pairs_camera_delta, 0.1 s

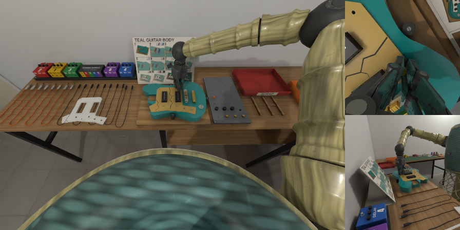R 40 -185 803, 0 57 82, 81 -48 33, 8. Base. Head 7 55. Camera 634, 0 -57 -82

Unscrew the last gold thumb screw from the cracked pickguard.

position x=+0 y=+1 z=+0 rotation rx=+0.0 ry=-14.9 rz=-21.3 grip=-8 | base forward=+0 left=+0 turn_left=+0.0 | head pan=+0.0 tilt=-0.1
